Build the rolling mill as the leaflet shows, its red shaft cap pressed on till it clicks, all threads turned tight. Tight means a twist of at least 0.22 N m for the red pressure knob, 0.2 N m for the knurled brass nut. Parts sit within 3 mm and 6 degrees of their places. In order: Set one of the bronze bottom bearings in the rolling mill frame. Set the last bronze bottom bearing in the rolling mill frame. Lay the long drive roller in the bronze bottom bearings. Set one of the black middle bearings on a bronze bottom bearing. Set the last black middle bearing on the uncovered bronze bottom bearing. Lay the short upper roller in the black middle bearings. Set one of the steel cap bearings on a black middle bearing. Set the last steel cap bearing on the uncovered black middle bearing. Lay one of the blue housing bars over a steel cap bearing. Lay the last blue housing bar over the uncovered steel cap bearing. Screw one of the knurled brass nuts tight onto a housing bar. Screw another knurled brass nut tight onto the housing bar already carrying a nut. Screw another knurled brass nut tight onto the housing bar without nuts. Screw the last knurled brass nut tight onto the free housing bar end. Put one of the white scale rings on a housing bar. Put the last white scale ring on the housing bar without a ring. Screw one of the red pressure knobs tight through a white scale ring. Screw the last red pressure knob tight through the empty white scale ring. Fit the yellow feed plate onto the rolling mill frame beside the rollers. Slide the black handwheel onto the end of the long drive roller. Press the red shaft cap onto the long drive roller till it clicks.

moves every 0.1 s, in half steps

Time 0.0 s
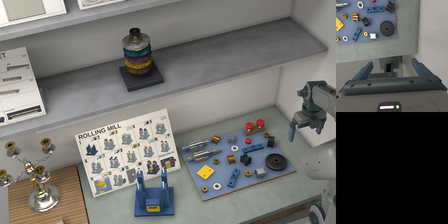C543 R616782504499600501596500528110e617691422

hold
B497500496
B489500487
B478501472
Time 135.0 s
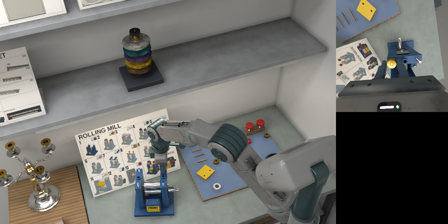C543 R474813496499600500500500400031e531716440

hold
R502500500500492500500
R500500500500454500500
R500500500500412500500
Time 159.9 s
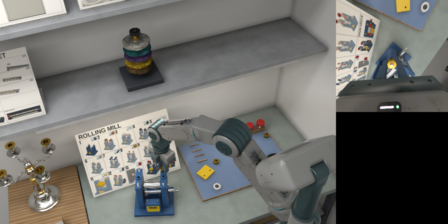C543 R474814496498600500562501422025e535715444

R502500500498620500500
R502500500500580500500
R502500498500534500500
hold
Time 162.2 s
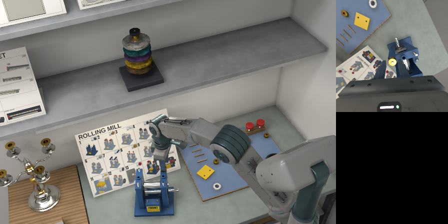C543 R477807496499600500475500403033e533713437

R580502508500488500500
R580512516500476500500
R568522528500458500500
R560532539500442500500
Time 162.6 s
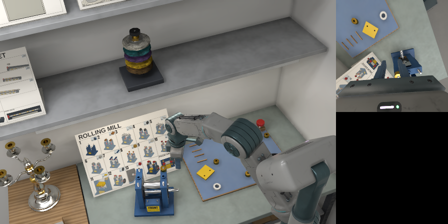C543 R492809499498600500490500400033e541708438

R556538544500430498503
R556540546500426498500
R554538548500424500500
R556538548500424500500
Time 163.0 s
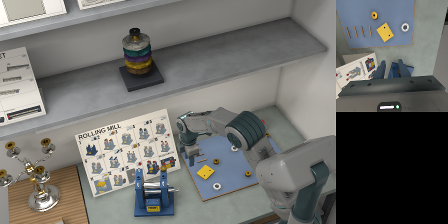C543 R503817508499600500539500408036e545710447

R556538548500424500500
R554540546500426500500
R554540546500426500500
R556538548502424500500
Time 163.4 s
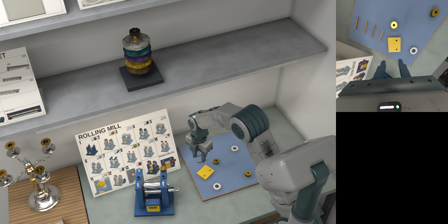C543 R514825517499600500580501440036e550713457

R556538548500424500503
R556538548500424500500
R554540548500426500500
R554538546502428500500
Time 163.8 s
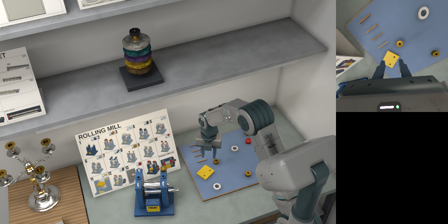C543 R525833527499600500599501488039e557717468

R547534540500436500500
R538528532500448500500
R524526521500464500500
R512526511502482500500
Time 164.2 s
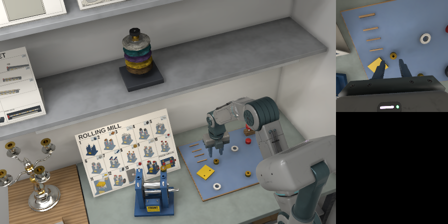C543 R533839534499600500597501526039e563721476

R504522503
R500512500500498500500
R500506500
hold
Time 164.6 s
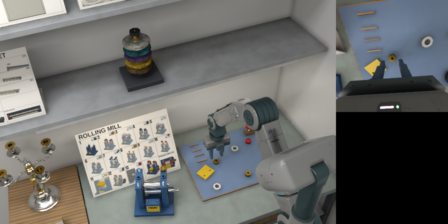C543 R534842534499600500596501529039e563723477

hold
hold
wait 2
R500510500
R502520498500502500500
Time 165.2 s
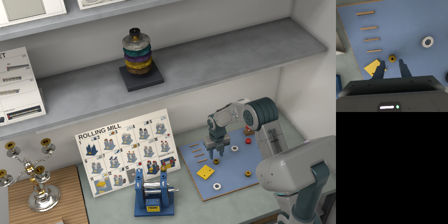C543 R534843534499600500596501529039e563723478

R502536498
R500544498
R500542500
R500528500
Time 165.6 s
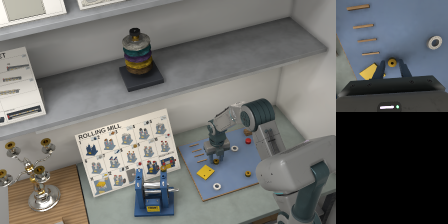C543 R534851534499600500596501528039e561727481

R502514500
R500506500
hold
R500500500
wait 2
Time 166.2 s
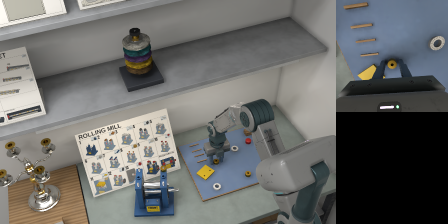C543 R534852534499600500596501528039e561729482

hold
R500500500500500500461
hold
hold
hold
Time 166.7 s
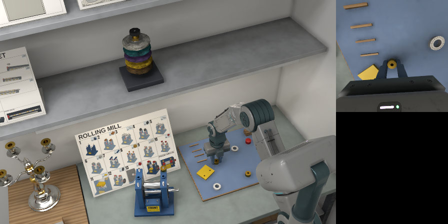C543 R534853534499600500596501528024e561729482

R500492500
R500476500
R498452498500496500500
R493428493500488500500e522460474
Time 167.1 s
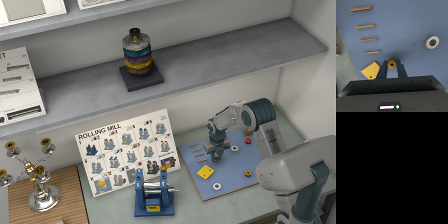C543 R534848534499600500596501529024e562726480

R484424487500474500500e522458470
R476436477500458500500
R466456467500442500500
R459468461500430500500
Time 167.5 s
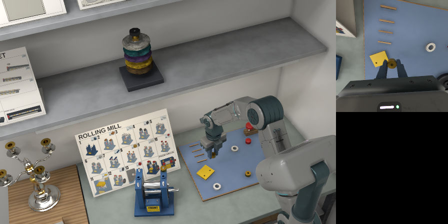C543 R529835530499600501585501553024e566718474

R457474459500426500500
R457476459498424500500
R455474458498424500500
R455474458500424500500
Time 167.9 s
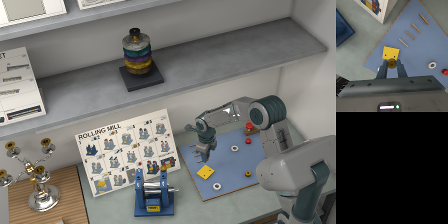C543 R519829520499600500540501591024e566716471

R457476459500424500500
R458476457500424500500
R457476459500424500500
R455474458500424500500
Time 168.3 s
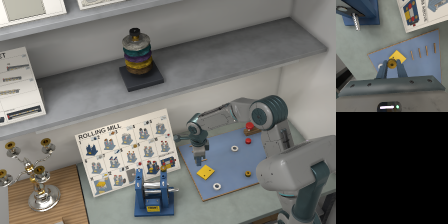C543 R512825513499600500495500600024e567713469

R455476458500424500500
R455476458500424500500
R458476457500424500500
R458474457500426500500
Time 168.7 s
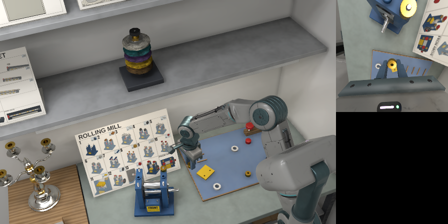C543 R502820503500600500439500579024e566713467

R457474459500426500500
R455476458500424502500
R455476458498424500500
R455476458500424500500
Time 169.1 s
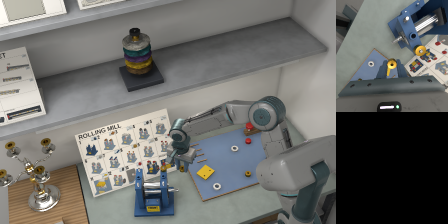C543 R495815496500600500410500544024e566713467

R455474458500424500500
R457476459500424500500
R457474459500424500500
R455476458500424502500
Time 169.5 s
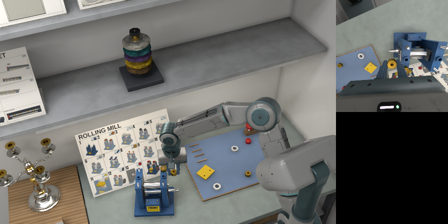C543 R485810486500600500401500485024e563715468

R457476459500426500500
R459476461500428500500
R462480464500436500500
R471486472500448500500
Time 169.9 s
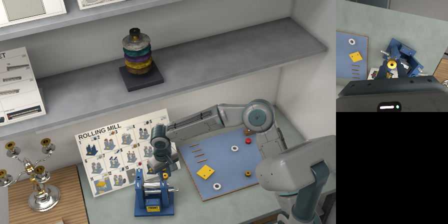C543 R477805478500600500419500441024e560717470

R481498482500466500500e491516513
R492512490498482502500
R498516498
R500512500
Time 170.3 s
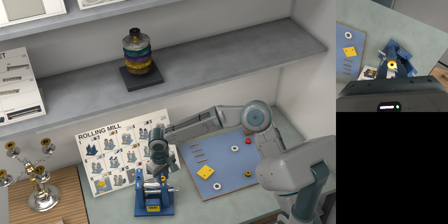C543 R475807477499600499427499432024e558720472

hold
hold
hold
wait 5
R500502500502498498500
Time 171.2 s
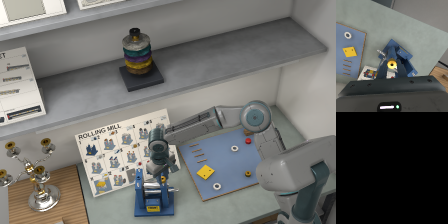C543 R475808477499600499427499432024e558720472

R500506500
R500510498
R500512500
R502512500
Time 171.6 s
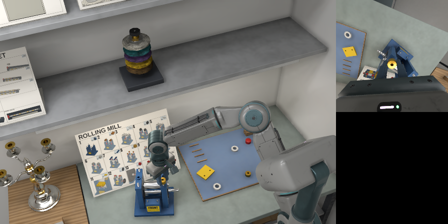C543 R475809477500600500427500432024e557721472

R500512500
R500512500
R500510500
R500510500
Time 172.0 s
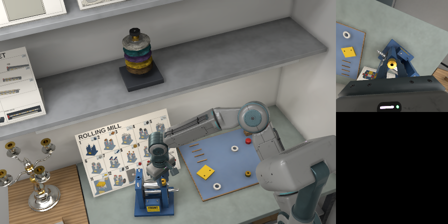C543 R475812477500600500427500432024e557721473

R500512500
R500508500
hold
hold
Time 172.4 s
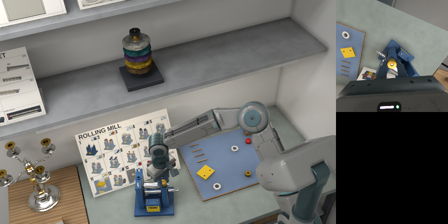C543 R475813477500600500427500432024e556722473

R500502500500546500500
R500500500500592500500
R500500500502618500500
R500500500502618500500
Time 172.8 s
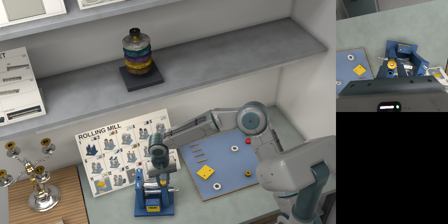C543 R475813477500600500401500485024e555718469

R500500500500618500500
R500500500500618500500
R500500500502618500500
R500500500502618500500
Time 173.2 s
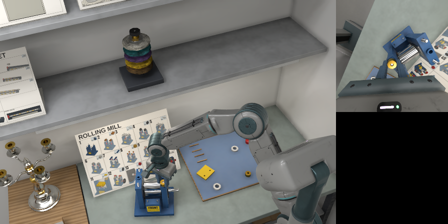C543 R475813477500600500422500562024e552714461

R500500500502618500500
R500500500500618500500
R500500498502618502500
R500500498502618500500
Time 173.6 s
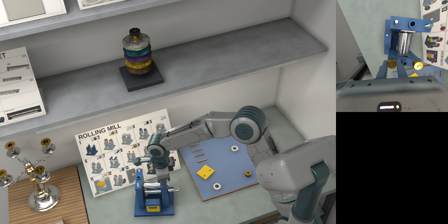C543 R475813477500600501492499600024e548712454

R500500498500618500500
R500500498500618500500
R500500498502618500500
R500500498502618500500
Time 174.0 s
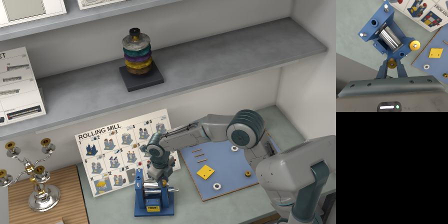C543 R475813477500600500568500573024e545710448

R500500498502618500500
R500500498500618500500
R500500498500618502500
R500500498502618500500
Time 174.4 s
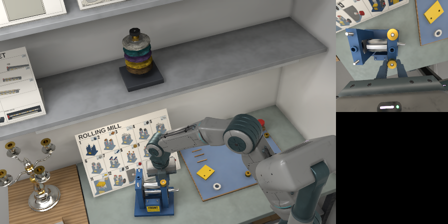C543 R475813477500600500600500500024e542709443

R500500498502618500500
R500500498500618500500e487500481
R500500498500618502500
R500500498502618502500
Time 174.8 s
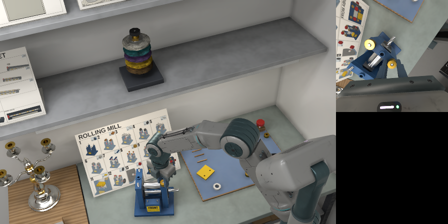C543 R475813477500600500575500434024e540709438

R498500500502618500500
R498500500502612500500
R498500500500572502500
R498500500500530502500
